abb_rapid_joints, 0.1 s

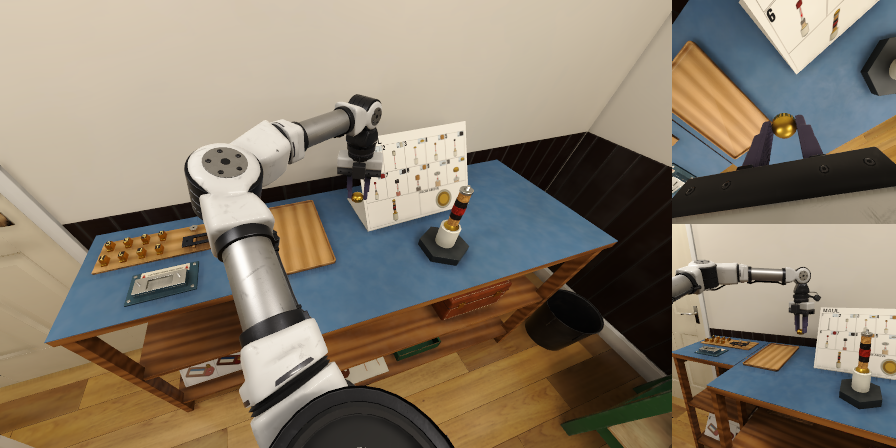R joints -48 108 98 77 70 87 -32, 829 92 190, -1 0 -100, 8 -100 0, 32. Torso joints 687. Base. Head 13 44. Camera 250 19 632, 70 16 -69, 23 -97 0
MoveAbsJ [-47.6,108.4,98.5,77.4,69.9,86.6,-32.5], vmax, fine, tool0;
g_MoveTo 32.2;
Set_torso [686.5];
Set_base [0.0,0.0,0.0];
Set_head [13.2,44.0];

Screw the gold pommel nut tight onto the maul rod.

MoveAbsJ [-42.7,110.4,97.2,76.2,68.0,88.7,-37.2], vmax, fine, tool0;
g_MoveTo 0.4;
Set_base [-0.2,0.0,0.0];
Set_head [13.1,44.0];
